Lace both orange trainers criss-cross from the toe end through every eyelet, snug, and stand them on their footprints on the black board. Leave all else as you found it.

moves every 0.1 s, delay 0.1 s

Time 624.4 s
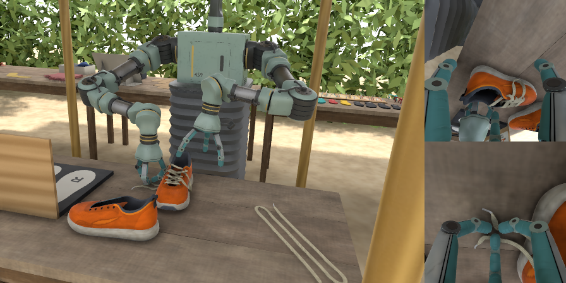C518 R449633531500600500579500438014t500485632i513508633m487507633e392560570 L494605532485599494578508438142t500582646i571459647m429458646e571553523

hold
hold
hold
Rt500505500i496497500m505497500
hold
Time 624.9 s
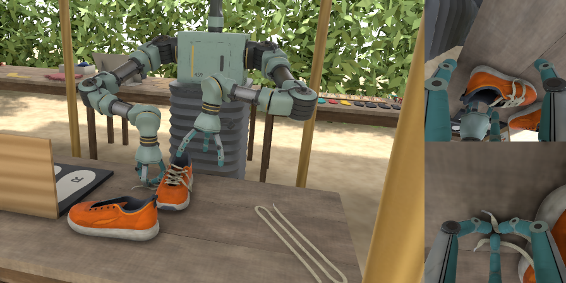C518 R449634531500600500579500438014t500485632i513508633m487507633e392561571 L494605532485599494578508438142t500582646i571459647m429458646e571553523

Rt500505500i496497500m505497500
Rt500505500i495498500m505497500
R501499501t500504500i495498500m505497500
Rt500505500i495497499m505497499
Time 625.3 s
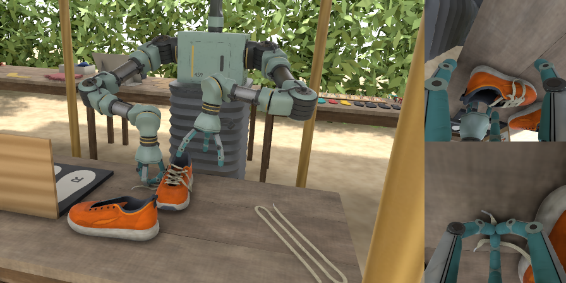C518 R449634531500600500579500438001t500492633i508504633m493504634e392561571 L494605532485599494578508438142t500582646i571459647m429458646e571553523

R501500501t500505500i494497499m506497499
Rt500506499i496498498m507497498
Rt500503498i495498497m505498497
Rt500506496i492495494m508496494
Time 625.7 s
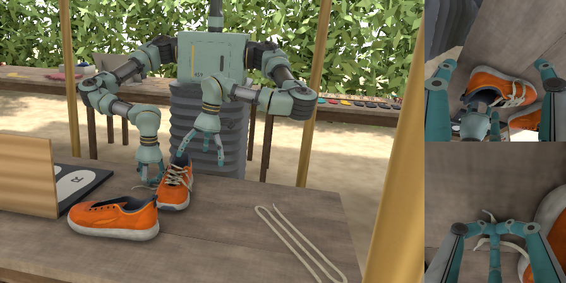C518 R449634531500600499579500438000t500494635i507504635m494503635e392561571 L494605532485599494578508438142t500582646i571459647m429458646e571553523

Rt500507495i491495493m509495493
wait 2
R496489502500498500500
R493476501500497500500
R493459497500496500500
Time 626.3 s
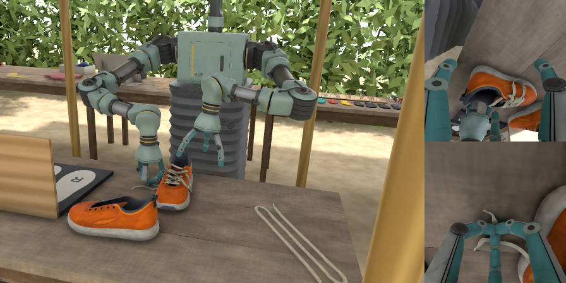C518 R448633532500600500579500439000t500494634i507504635m494503635e392561571 L494605532485599494578508438142t500582646i571459647m429458646e571553523

R499447492500495500500
R504438488501495500500
R508433485501495500500
R510431484501495500500
